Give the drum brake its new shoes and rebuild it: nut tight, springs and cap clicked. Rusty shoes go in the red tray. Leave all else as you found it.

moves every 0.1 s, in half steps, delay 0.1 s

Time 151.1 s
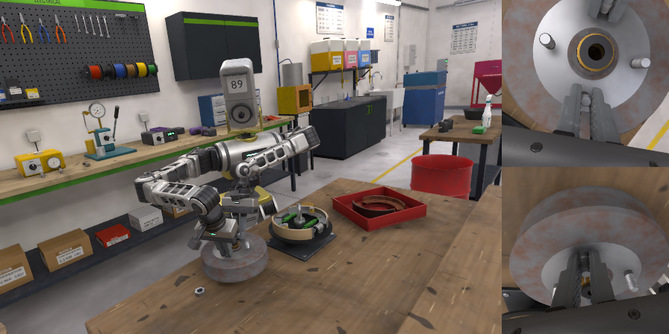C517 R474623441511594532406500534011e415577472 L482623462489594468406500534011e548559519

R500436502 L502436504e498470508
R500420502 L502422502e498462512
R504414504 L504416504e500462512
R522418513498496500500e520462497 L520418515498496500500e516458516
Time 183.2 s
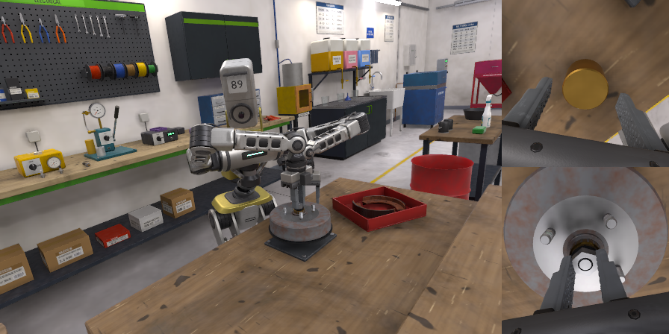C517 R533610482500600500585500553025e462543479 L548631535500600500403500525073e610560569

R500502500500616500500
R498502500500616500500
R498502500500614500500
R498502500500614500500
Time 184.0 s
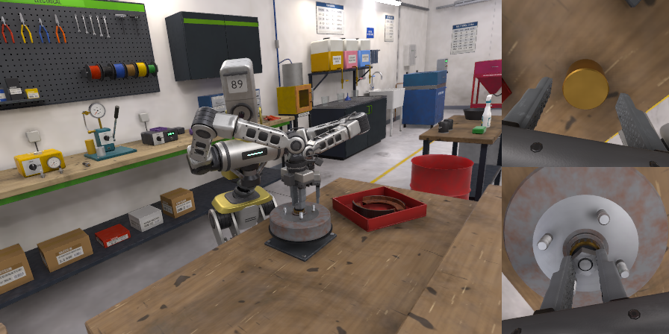C517 R533610482500600501544501410025e465532488 L548631535500600500403500525073e610560569

R498502500500506500500
hold
hold
R502498500500492502500
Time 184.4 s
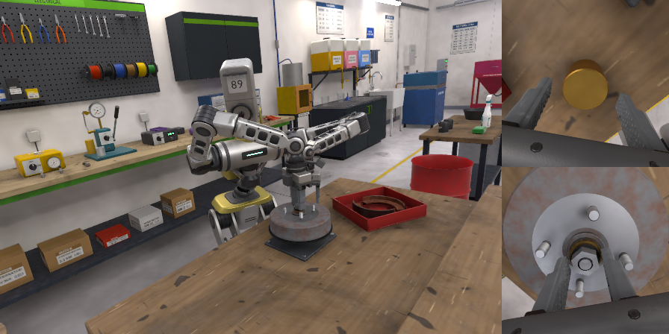C517 R533610482500600501538501408036e465532488 L548631535500600500403500525073e610560569

R502498500500454500500
R500500500500412500500
R498502500500394500500e491522480
R500500500500390500500
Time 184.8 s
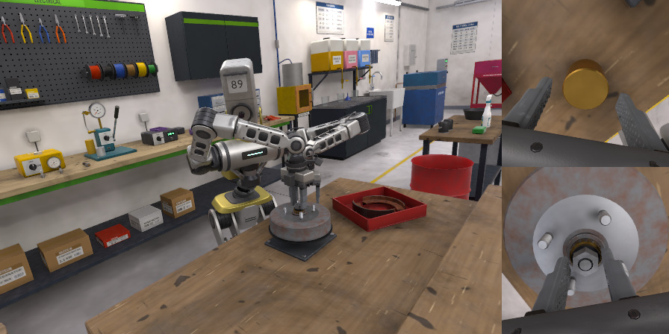C517 R533610482499600500574501433036e464535485 L548631535500600500403500525073e610560569

R500500500500390500500
R500500498500390500500
R500500500500390500500
R500500500500390500500
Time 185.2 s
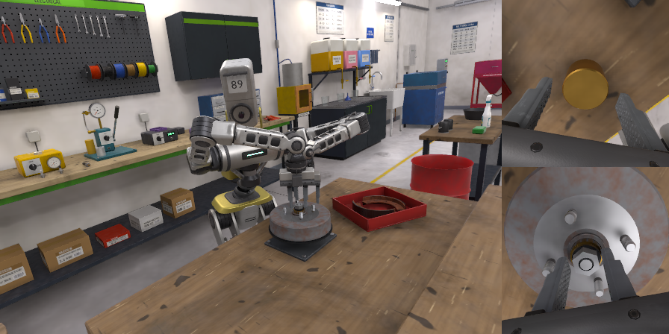C517 R533610482499600500599501510036e463541480 L548631535500600500403500525073e610560569

R500500500500390500500
R500500500500398500500e498518490
R500500500500434500500
R500500500500474500464
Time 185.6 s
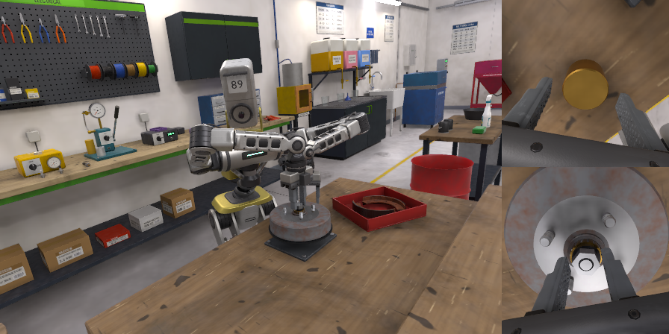C517 R533610482499600500564500577036e462545478 L548631535500600500403500525073e610560569

hold
hold
R500500498500500500500
hold
hold
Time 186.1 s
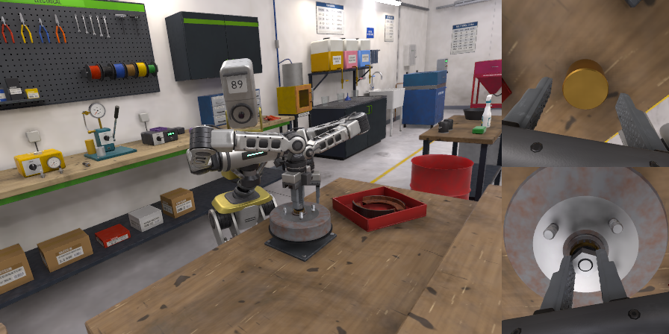C517 R533610482500600500560500580025e462545478 L548631535500600500403500525073e610560569

R500500498500548500500
R500500498500596500500
R500500498500614500500
R500500498500616500500e505470518
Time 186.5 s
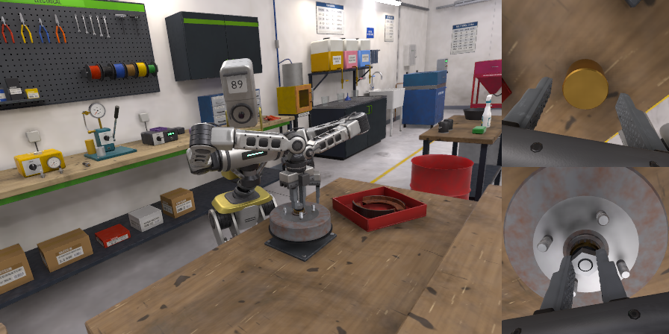C517 R533610482500600500593500536025e462542479 L548631535500600500403500525073e610560569

R500500498500618500500
R500500498500612500500
R498500498500588500500
R498500498500564500500
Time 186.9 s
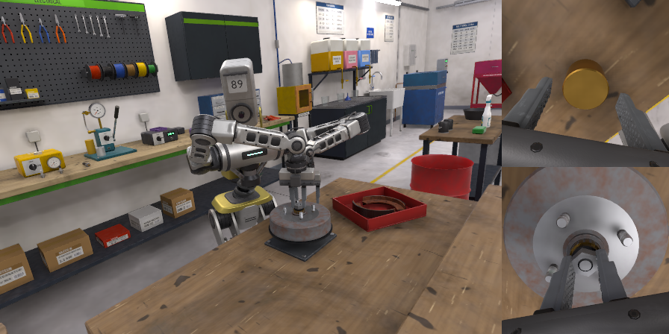C517 R533610482500600501592500460025e464537483 L548631535500600500403500525073e610560569

R498500498500552500500
R498500498500546500500
R498500498500528500500
hold
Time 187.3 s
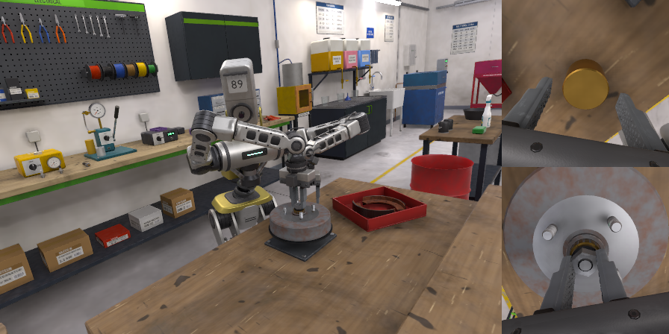C517 R533610482500600501576501434025e464535485 L548631535500600500403500525073e610560569

hold
R498500498500504500500
R498500498500506500500
hold
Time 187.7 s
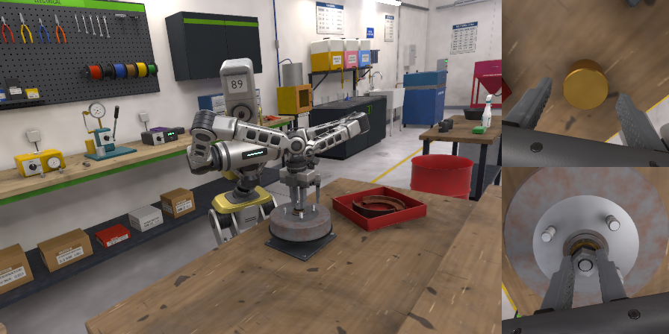C517 R533610482500600501574501433025e464535485 L548631535500600500403500525073e610560569

R498500498500504500511
hold
hold
hold
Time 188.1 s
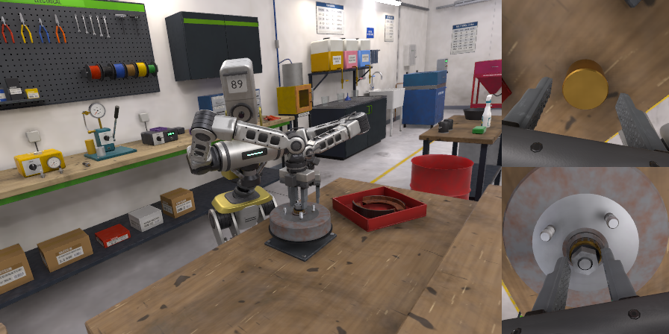C517 R533610482500600501573501431036e464535485 L548631535500600500403500525073e610560569

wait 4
R500500500500500500464
hold
hold
hold
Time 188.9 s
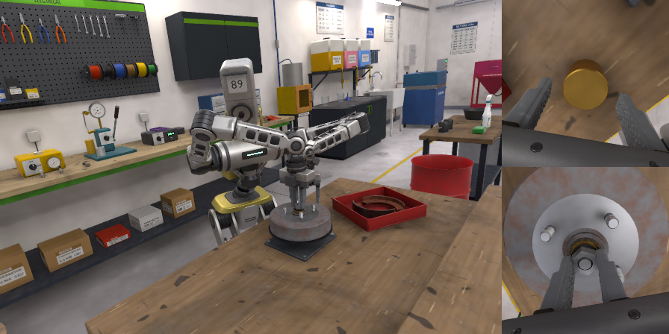C517 R533610482500600501573501431025e464535485 L548631535500600500403500525073e610560569

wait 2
R500500500500502500500
R500500500500504500500
R500500500500506500500
R500500500500504500511
hold
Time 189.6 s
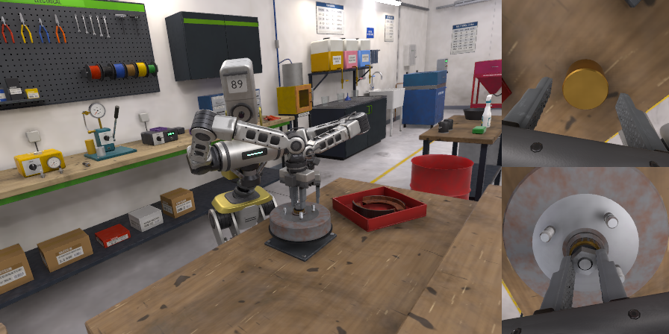C517 R533610482500600501571501430025e464534485 L548631535500600500403500525073e610560569

R500500500500502500500
hold
R500500502500494500500
R500500502500462500500
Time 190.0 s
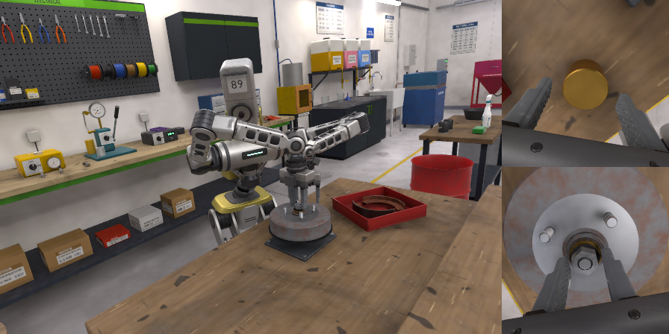C517 R533610482500600501571501429036e464534485 L548631535500600500403500525073e610560569

R500500500500428500500
R500500498500412500500
R500500498500408500500
R500500500500408500500e496516488
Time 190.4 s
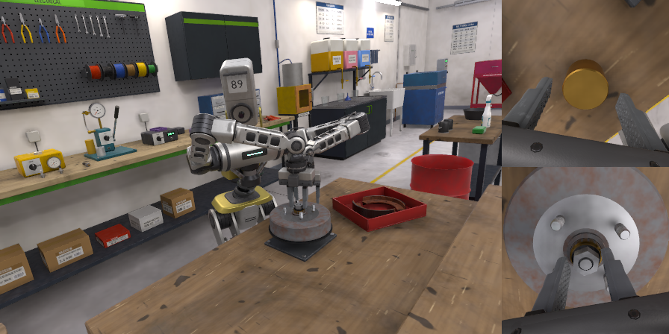C517 R533610482500600500597501476036e463539481 L548631535500600500403500525073e610560569

R500500500500416500500
R500500500500446500500
R500502500500478500500
R500500500500494500500
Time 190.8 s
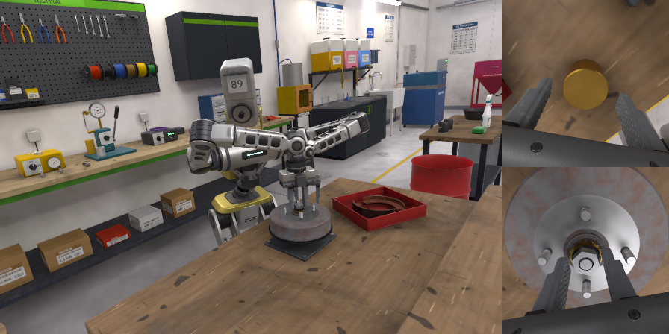C517 R533610481500600500597500526036e463541480 L548631535500600500403500525073e610560569

hold
R500500500
R500500500500500500464
hold
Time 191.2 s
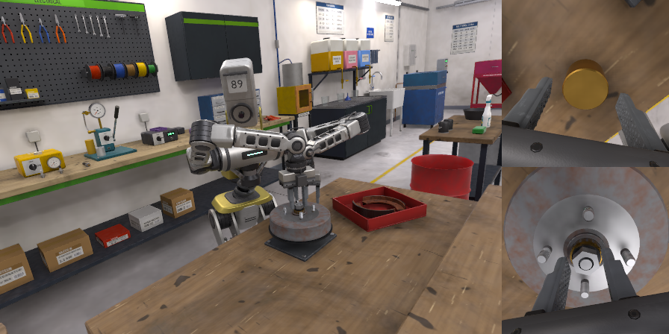C517 R533610482500600500596500527035e463541480 L548631535500600500403500525073e610560569

hold
hold
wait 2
R498500500500522500500
R498500500500540500500
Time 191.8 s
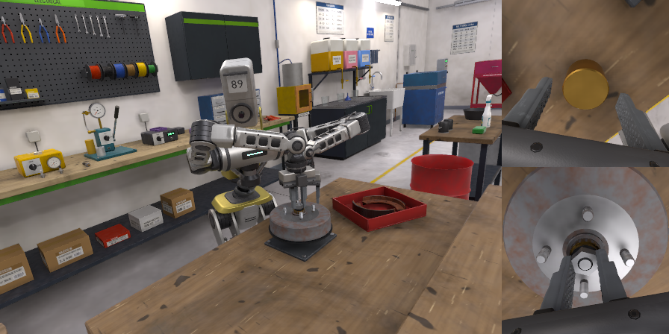C517 R533610482500600500598500521025e463541480 L548631535500600500403500525073e610560569

R498500500500530500500
hold
hold
R500500498500508502510 L500510500
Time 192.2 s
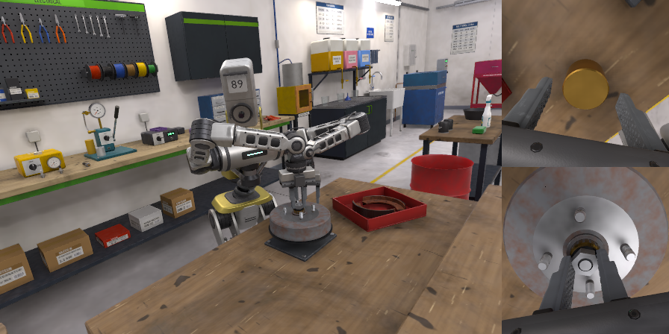C517 R533610482500600501599500511026e463540480 L548631535500600500403500525073e610560569

L500520502502500498500
L500534502
R500498500 L500542500500500500500
R500488500 L500536500
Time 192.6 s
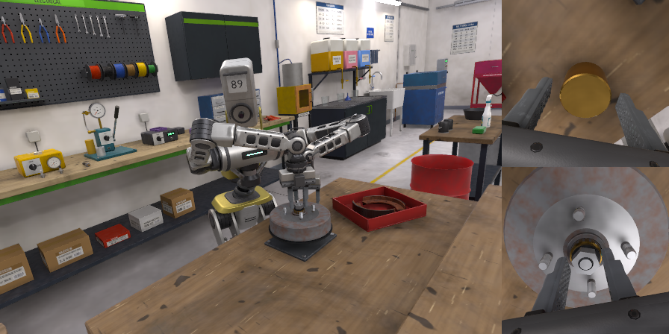C517 R533610482499600501600501508036e463540481 L548638535500600501403500525073e610564566

R498472500 L500524500
R492450492 L500514500
R483438479 L500506500500500500460
R463458453 L500500500500500500460
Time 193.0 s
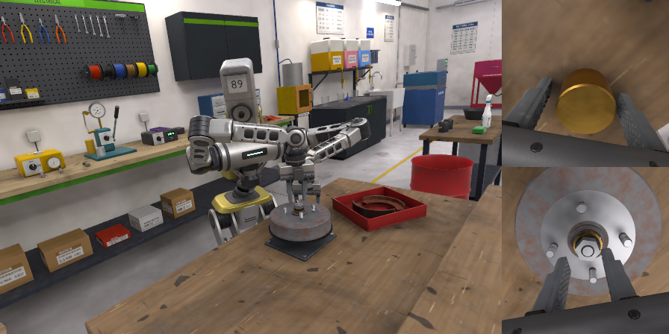C517 R531600479499600500600501508036e460537482 L549642535500600500403500525068e611566565

R444490430 L500500500500500500460
R434506420500500500500 L500500498500500500490
R434510420500500500524 L500498500500500500490
R434512420 L500488500500500500490
